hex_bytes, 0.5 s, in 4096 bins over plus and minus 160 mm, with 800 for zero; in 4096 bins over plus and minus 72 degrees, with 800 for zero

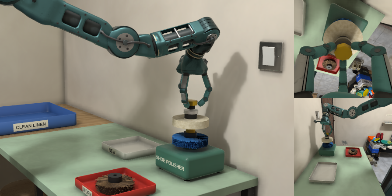R 147 243 1339, 0 100 0, 47 0 -88, 42, tips 0 -28 153, 26 15 152, -25 15 152. Base. Camera 479, 0 17 99, 100 -1 0

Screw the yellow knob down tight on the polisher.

8008028048007FDB8DDBC8008A47BA7417967AC8C479379F800800800
